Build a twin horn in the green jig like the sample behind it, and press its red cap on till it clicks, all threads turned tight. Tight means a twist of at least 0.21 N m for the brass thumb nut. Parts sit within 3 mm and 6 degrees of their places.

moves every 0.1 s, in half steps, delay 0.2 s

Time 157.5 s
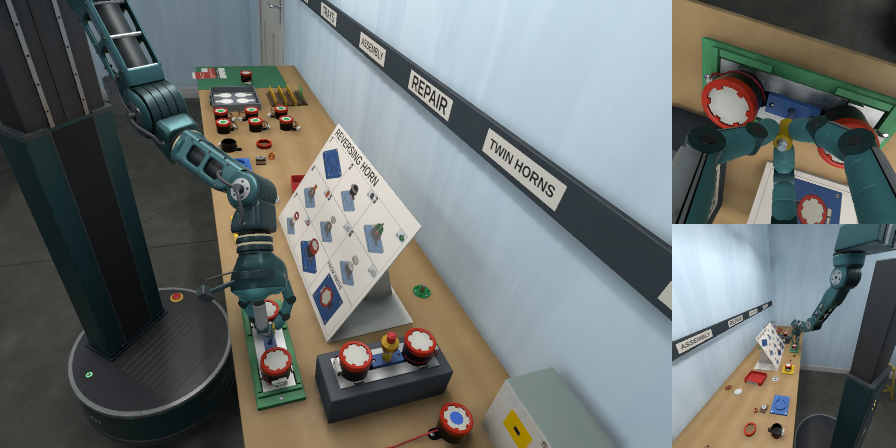C537 R482653373515598487497513599010t500487652i511507652m488507652e423582438

R502514499t499509496i488498495m513490492
R502512499t499509496i488498495m513490492
R500510500t499509495i488497494m513490491
R500510500t499509495i488497494m514490491
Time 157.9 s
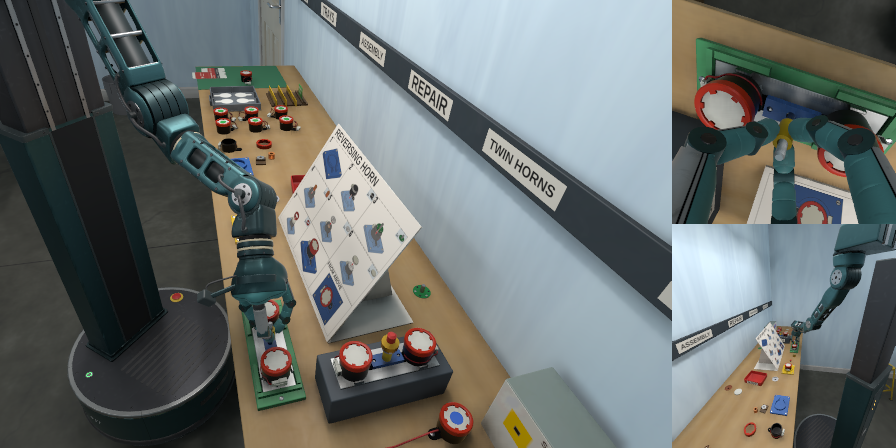C537 R482656373515598487497513599010t500487652i512507652m488507652e424581437

R500512500t499509495i488497494m513490491
R500512500t499509496i488498494m513490492
R500510500t499509496i488498494m513490492
R502506499t499509496i488498494m513490492
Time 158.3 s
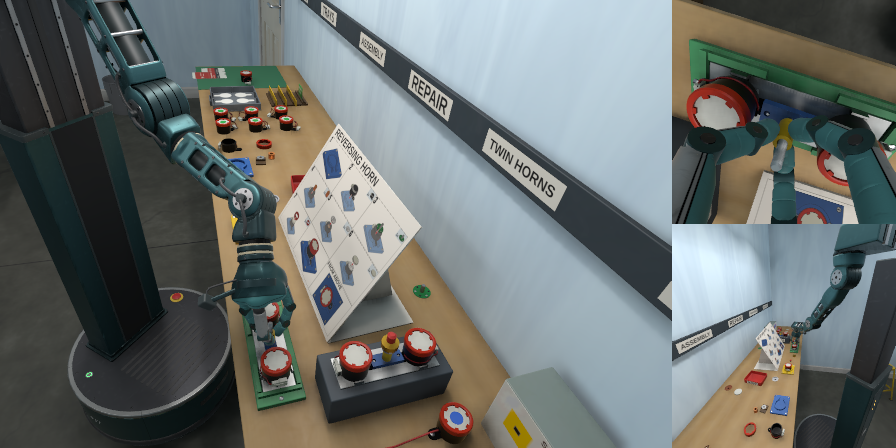C537 R482658373515598487497513599010t500487652i511507652m488507652e424580437

R500504500t499509496i488498495m513490492
R500506500t499509496i488498495m513490492
Rt499509496i488498495m513490492
Rt499509496i488498495m513490492
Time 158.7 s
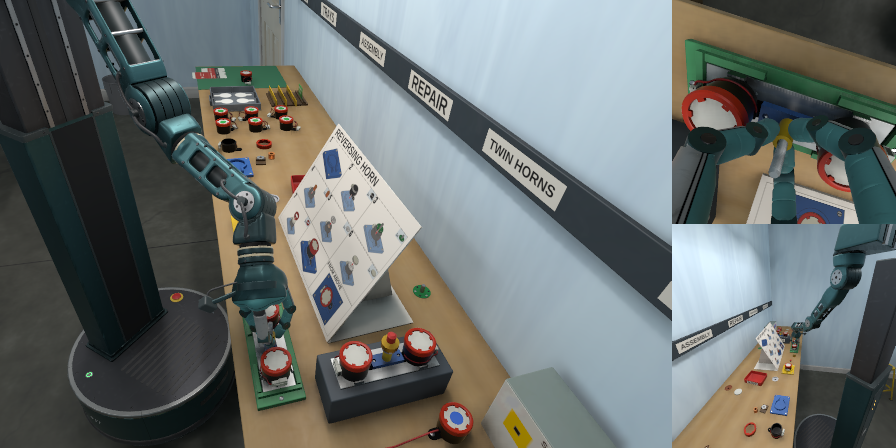C537 R482659373515598487497513599010t500487652i511507652m488507652e425580436

Rt499509496i488498495m513490492
Rt499509496i488498495m513490492
Rt499507497i491498496m510492494
R500504500t500502499i497499499m503497498
R500502500t500499500i501500500m499500500
Rt500499500i501501500
R500498500t500498500i502501500m499501500
R500482500t500498500i502501500m498501500
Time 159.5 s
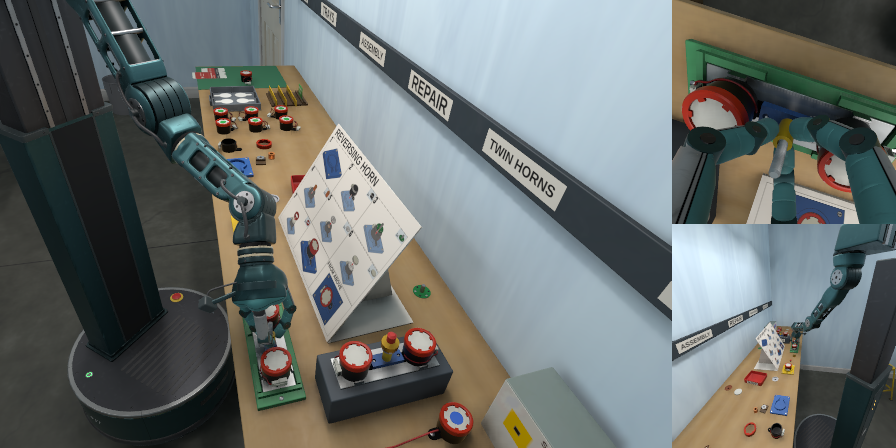C537 R482659373515598487497513599013t500486652i513507652m487508652e425579436

R500462500t500498500i502501500
R499446504500504500500
R500440515501510498500t500499500
R503448537503524489500t500499500i501501500
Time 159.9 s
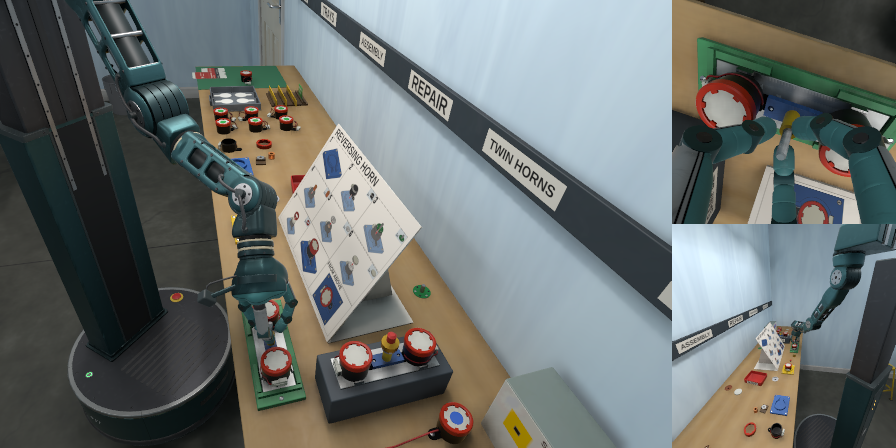C537 R482652373515598487498513599018t500483652i515509652m485509652e422582438

R501462560504540484500t500499500m499501500
R501480579506554479500t500499500
R504492589509562474500t500499500
R503502593513564473500
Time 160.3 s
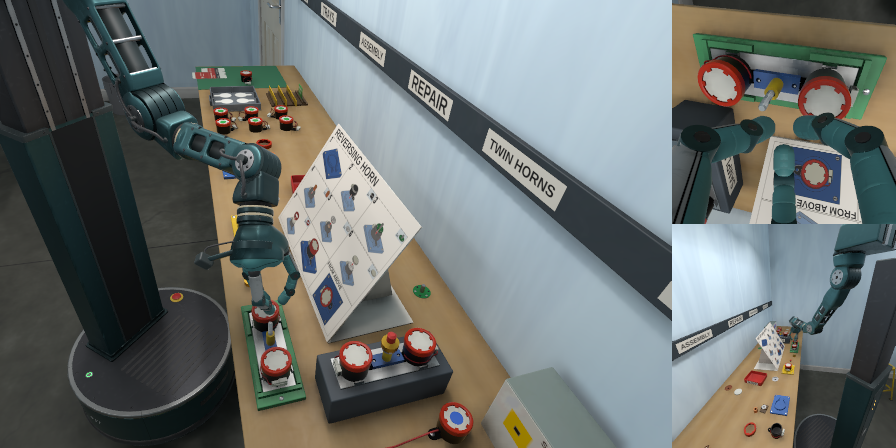C537 R482643385523596485527509596020t500482652i516509652m484509652e419587447

R501510594515562473500
R500514592517560474500
R499516594521560473500
R499518594525560472500
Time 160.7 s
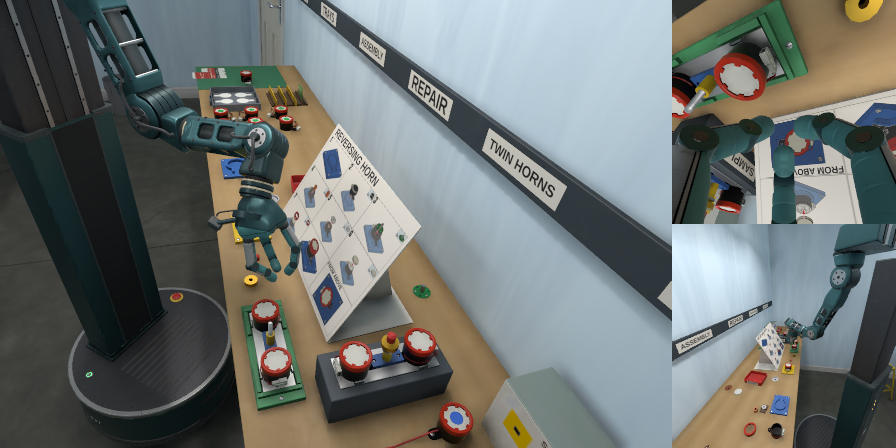C537 R483644403533593481563494577020t500482652i516509652m484509652e416590454

R497520593527558473500
R493518594530556474500
R491518597534554473500
R488516598537552476500
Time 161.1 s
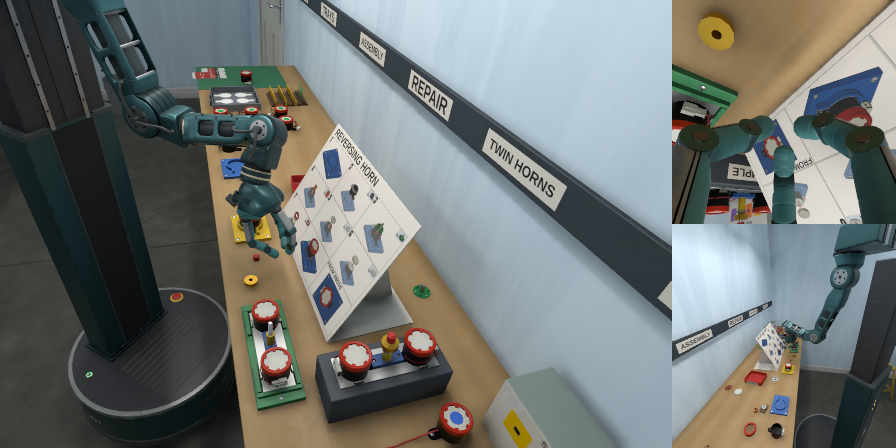C537 R482647423543588480586467540021t500482652i516509652m484509652e411593460

R484512599540550480500
R481506598543548483500
R480500600543544485500
R478496601545542489500
